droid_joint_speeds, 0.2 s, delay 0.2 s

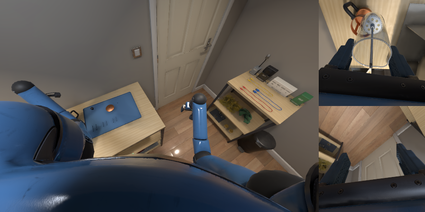R joints -10 9 106 0 -104 5, 516 -139 1035, 20 4 -98, -9 100 2, 94. L joints 65 40 75 -9 -109 53, 294 761 1126, -10 15 -98, -85 -52 1, 69. Torso joints 839. Base. Camera 97 12 1749, 51 9 -86, 18 -98 0

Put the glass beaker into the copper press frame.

[0.00, 0.00, 0.00, 0.00, 0.00, 0.00, 0.00, 0.00, 0.30, -0.60, -0.02, 0.30, 0.12, 0.35, 0.000, 0.000, 0.000, 0.00]
